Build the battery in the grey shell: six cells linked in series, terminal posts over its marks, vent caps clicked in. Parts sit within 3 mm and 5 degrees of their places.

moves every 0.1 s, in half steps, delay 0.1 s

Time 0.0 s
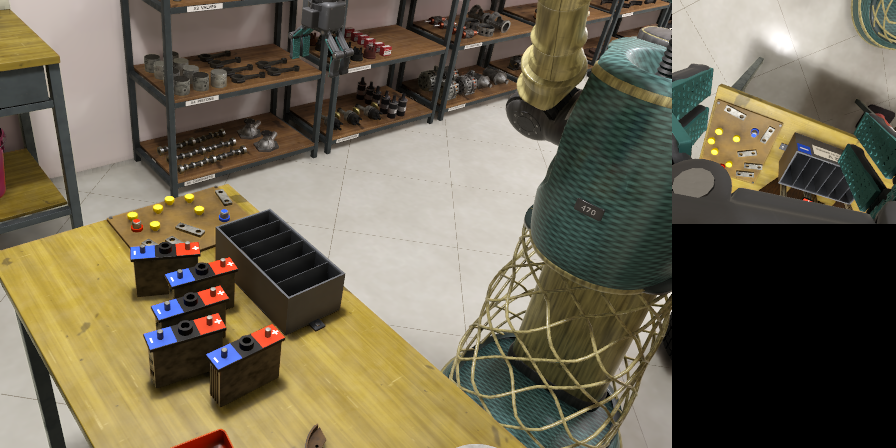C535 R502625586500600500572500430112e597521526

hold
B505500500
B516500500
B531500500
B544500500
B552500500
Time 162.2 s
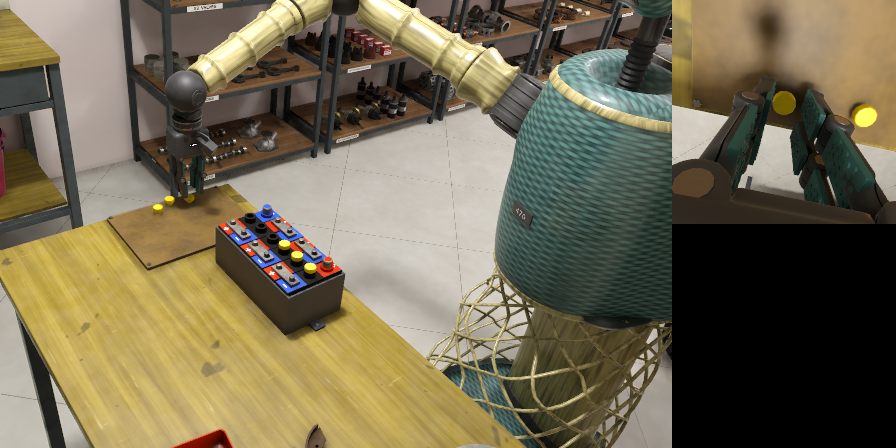C535 R434693562499600499419499441025e514597643

R501522498
R500524500
R500516500
R501508498
R501502498
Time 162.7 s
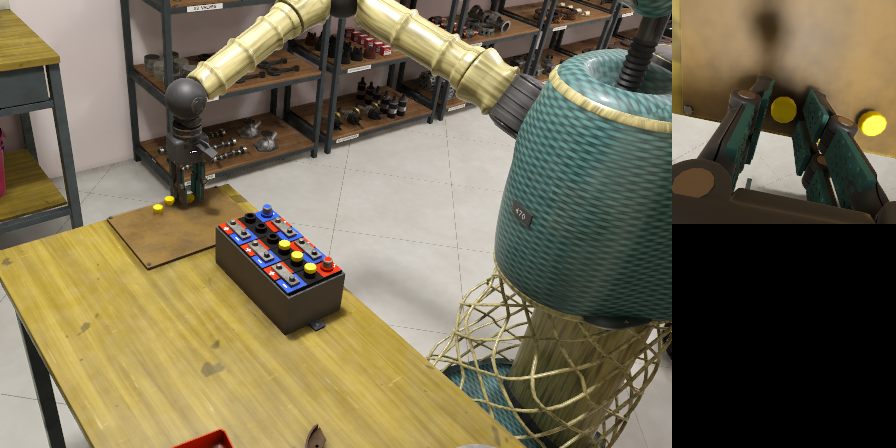C535 R433698561499600499419499441029e513598642

hold
hold
R500498500500500500471
hold
hold
R503500499
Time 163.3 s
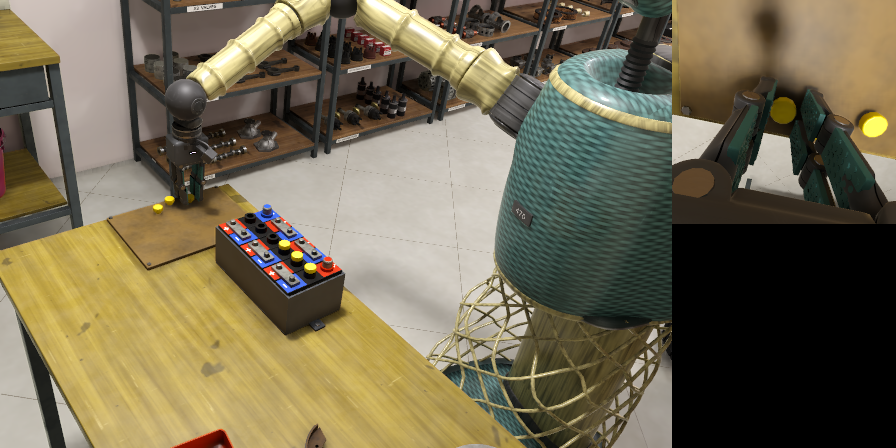C535 R433698561499600499419499441017e513598642

hold
hold
hold
hold
R501476498
R503452495e507486504
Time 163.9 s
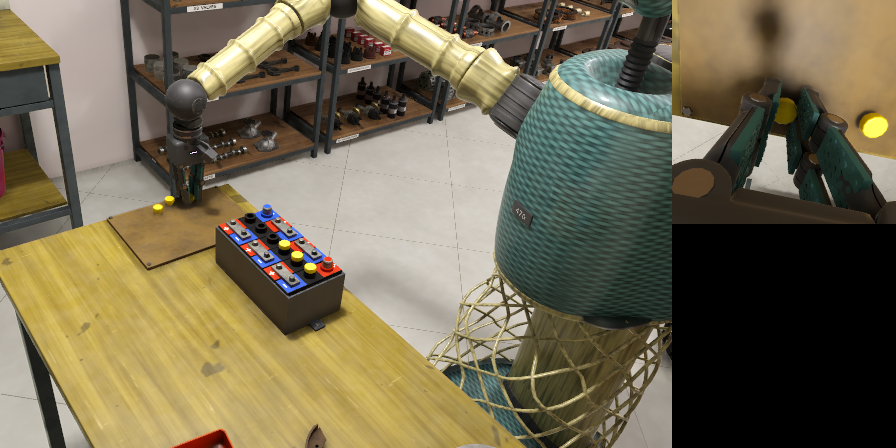C535 R433696561499600499419499441017e513597642

R511426485502498501500e512478507
R522414474e512470503
R536418458
R549432443501498498500
R555446433e503466483
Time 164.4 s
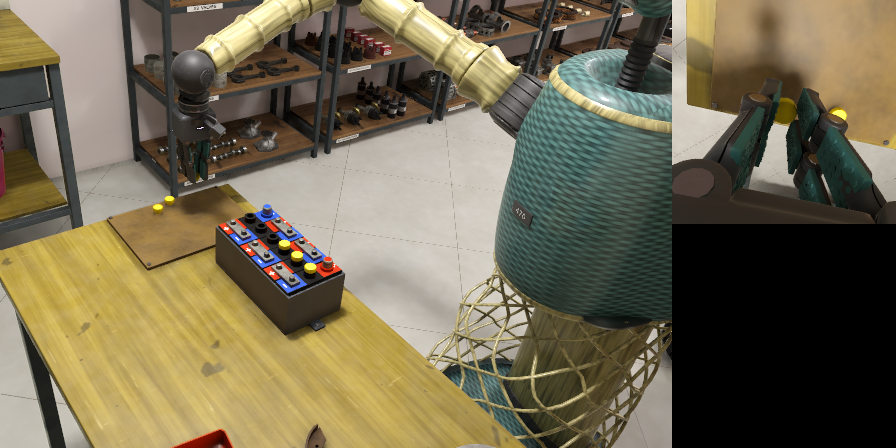C535 R443674551499600499420499440017e517589642

R560458428e499472478
R565468424498498499500e498472476
R568474422e496472470
R568482422e492474465
R567488421501498498500e489476459
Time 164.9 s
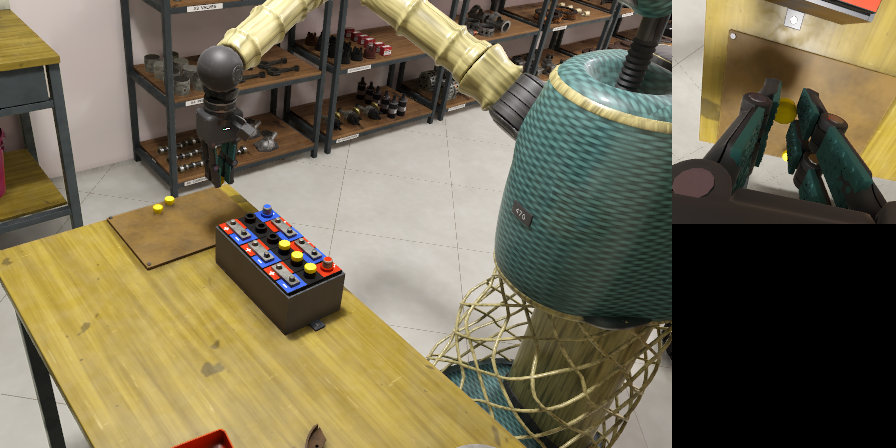C535 R459668532499600499421499439017e516581635

R568492419e488476456
R569496420498498499500e489476455
R568496422e489476452
R568498422498498499500e487478446
R565506424e487480442
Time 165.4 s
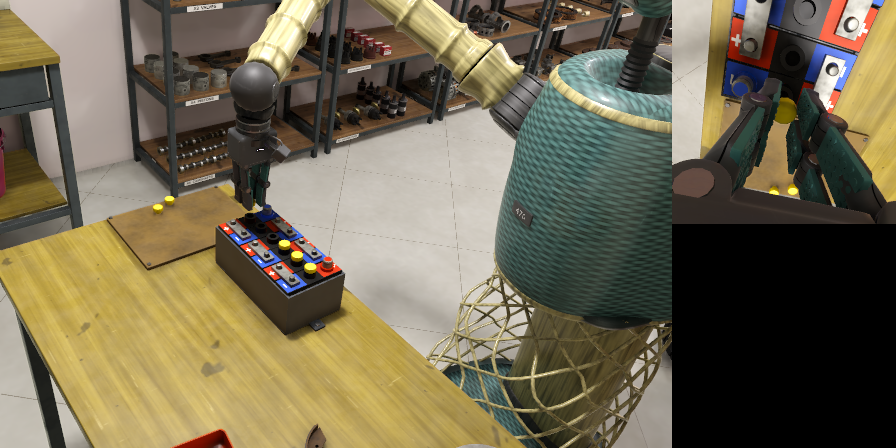C535 R479667509499600499422499437017e513574621

R561512431500498500500e486484444
R541516452
R524520475
R508516491
hold
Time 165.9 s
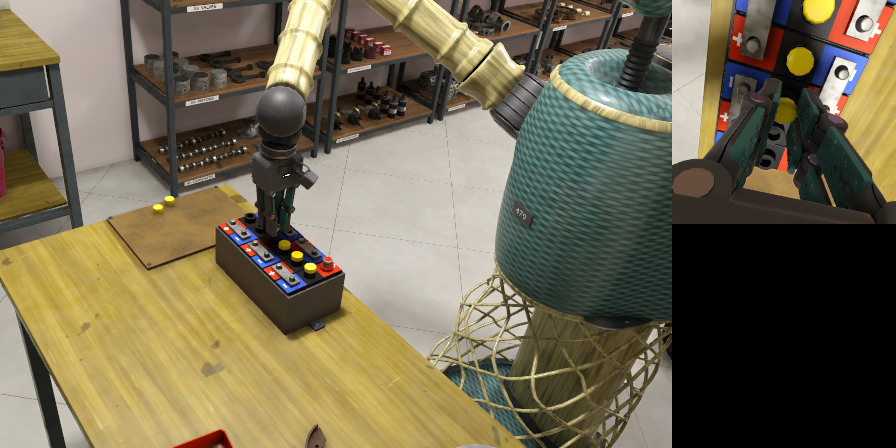C535 R487671500499600499423499437017e510572610

hold
hold
R500504500
R500510500
R501512498
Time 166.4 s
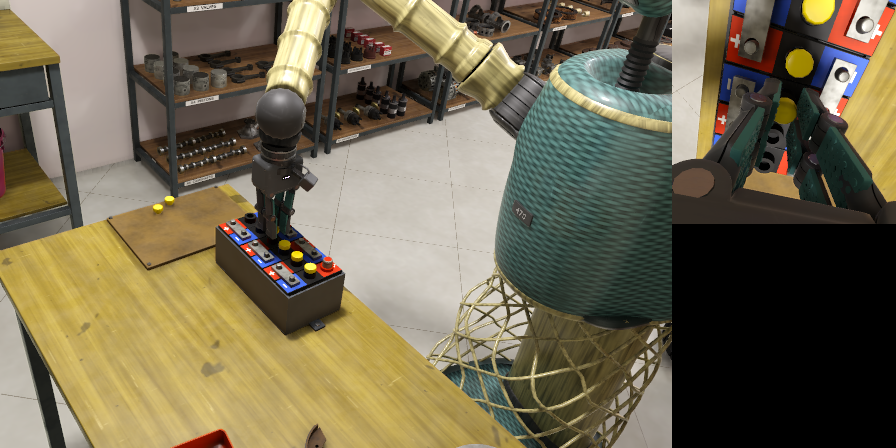C535 R487672500499600499423499437017e510572610

R501512498
R500514500
R500514500
R500520500e493514500
R500526500
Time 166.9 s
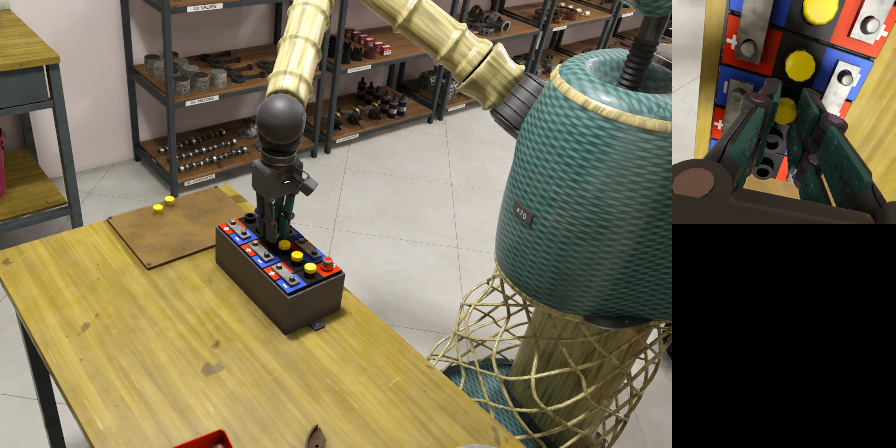C535 R487673500499600499423498437017e509573610

R500534500
R500538500
hold
R500536500
R500522500
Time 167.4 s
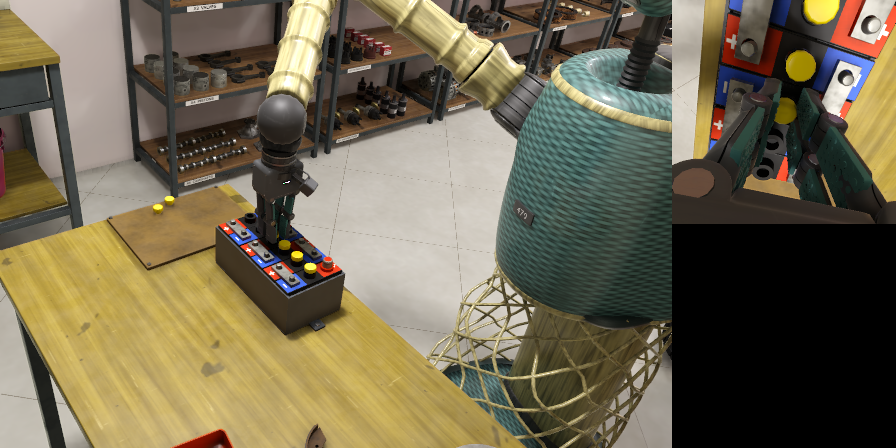C535 R487674500499600499423498437017e509573610

R500506500
R500504500
R501502498
hold
hold
R500502500500500500510
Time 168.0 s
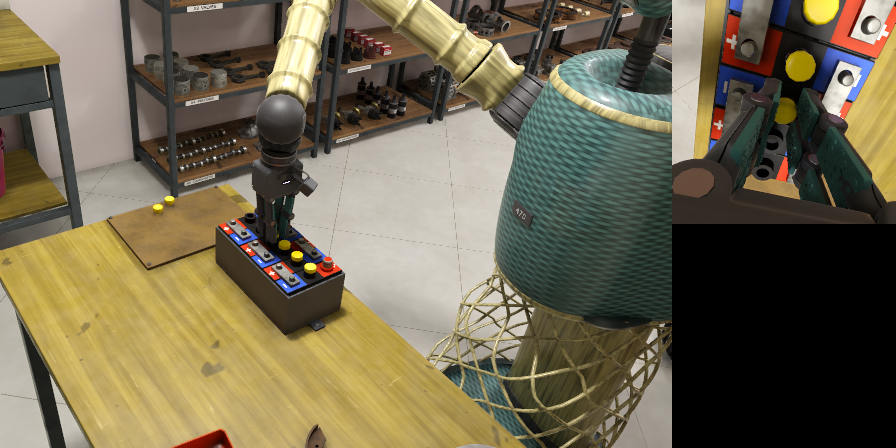C535 R487674500499600499423499437017e509572610

R500502500500500500508
R501502498501500498500
hold
hold
hold
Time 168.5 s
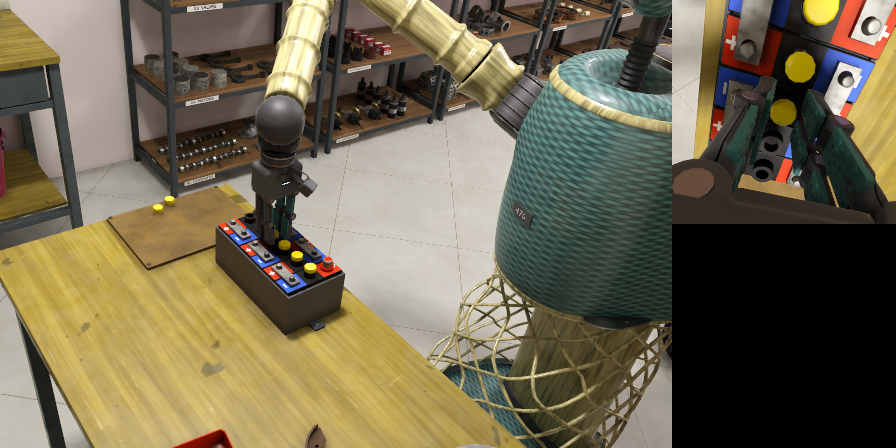C535 R487674499500600499423499437025e509572609

R496470502e506496513
R490442510500498500500e514490524
R465442533500494500500e516496540
R438464554500492500500e513510549
R420484570500490500500e510522554
